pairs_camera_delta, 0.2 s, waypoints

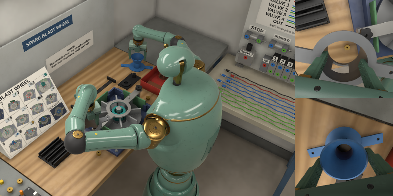R -66 -266 2292, -6 73 68, 99 10 -2, 87. L -278 130 1668, -5 73 68, 88 -29 38, 66. Base. Camera 1438, 5 -73 -69

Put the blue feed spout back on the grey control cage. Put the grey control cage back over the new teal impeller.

R: position x=+1 y=+0 z=+0 rotation rx=+0.0 ry=+0.0 rz=-0.1 grip=-10 | L: position x=+34 y=-42 z=+38 rotation rx=+0.8 ry=-4.8 rz=-4.3 grip=+11 | base forward=+0 left=+0 turn_left=+0.0
